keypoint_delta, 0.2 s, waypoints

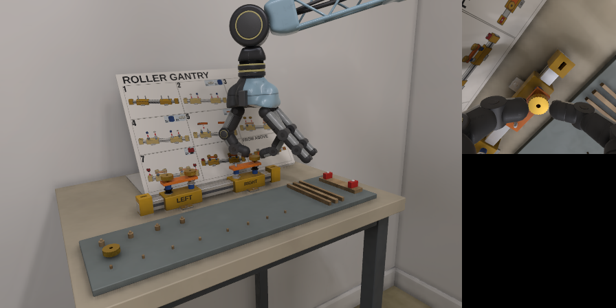R 45 202 739, 0 100 -1, 92 -1 -40, 23, tips 0 -24 158, 30 123 159, 0 22 160, -30 124 158. Camera 272, -1 26 97, 100 5 0

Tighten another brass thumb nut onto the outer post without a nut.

R501500499498500501498501501t500500500i500502498m500500500r500501500
